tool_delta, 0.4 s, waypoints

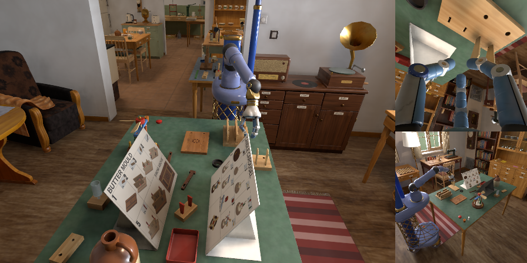R 279 632 1088, -5 87 -50, 100 0 -9, 23, tips 0 -20 146, 17 10 147, -17 10 147. Base. Camera 801, 1 49 87, 100 -1 0

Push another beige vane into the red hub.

R501502500500500500501t500500500i500500500m500501500 B502537502
